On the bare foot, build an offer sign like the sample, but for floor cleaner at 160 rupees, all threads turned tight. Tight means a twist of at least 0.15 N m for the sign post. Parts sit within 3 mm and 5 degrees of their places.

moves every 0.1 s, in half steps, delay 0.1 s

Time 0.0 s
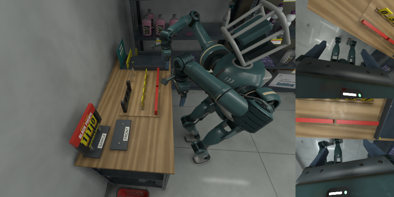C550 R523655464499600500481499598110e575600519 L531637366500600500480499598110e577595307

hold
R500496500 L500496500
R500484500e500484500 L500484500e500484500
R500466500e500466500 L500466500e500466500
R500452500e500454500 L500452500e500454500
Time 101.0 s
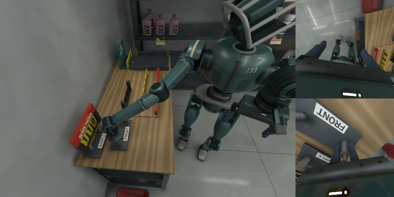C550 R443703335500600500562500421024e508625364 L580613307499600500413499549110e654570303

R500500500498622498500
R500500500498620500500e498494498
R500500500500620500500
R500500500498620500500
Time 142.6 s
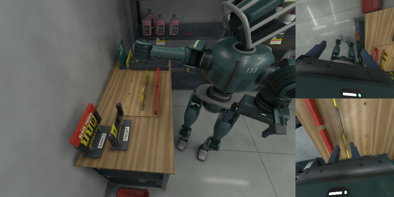C550 R483672469500600499400500508032e489587398 L580613307499600500413499549110e654570303

R506556519
R500534502
R500512498
R500502500
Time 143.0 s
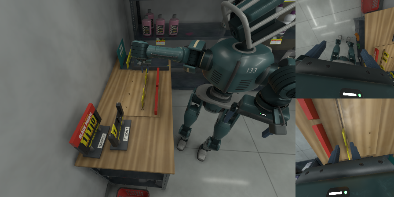C550 R484681474500600500400500508032e485591407 L580613306499600500413499549110e654570303

hold
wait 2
R499528494500500500494
R499556490
R499564492
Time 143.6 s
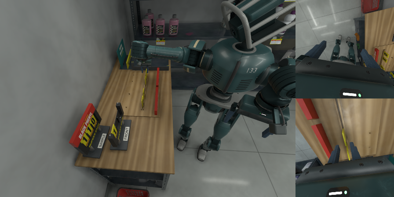C550 R484684473500600500400500508029e484592408 L580613307499600500413499549110e654570303

R500556498
R500544500
R500534500
R500520500
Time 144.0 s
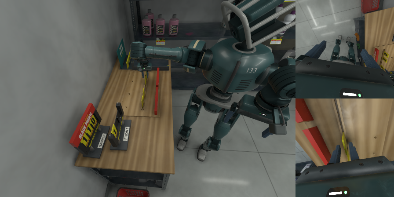C550 R484696472500600500400500508026e482596412 L580613307499600500413500549110e654570303

R500508500
hold
R500500500
R500500500500500500474
hold
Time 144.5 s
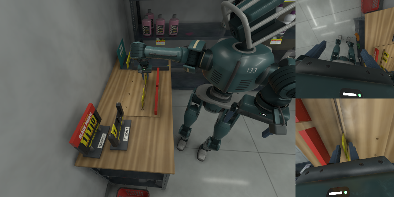C550 R484698472500600500400500508026e482597413 L580613307499600500413499549110e654570303

hold
hold
hold
hold
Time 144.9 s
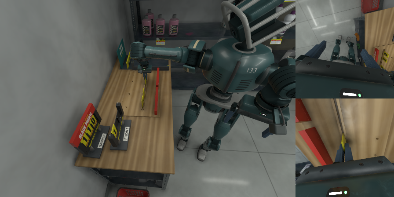C550 R484698472500600500400500508005e482597413 L580613307499600500413500549110e654570303

hold
hold
R500470500
R498440496
R491422471
